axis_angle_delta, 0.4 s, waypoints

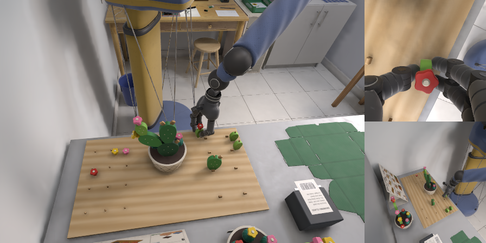R 359 -555 48, -12 -12 -99, -70 71 0, 14, tips 0 -19 177, 15 18 178, -15 18 178. Base. Camera 411 -1126 740, -15 65 -75, 96 28 4

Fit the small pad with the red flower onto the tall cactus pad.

position: 0.0 0.0 0.0; gripper: 0.0; thumb: 0.0 1.7 -0.7; index: 0.0 -1.2 -0.5; middle: 0.0 -1.2 -0.5
base: 0.0 0.0 0.0
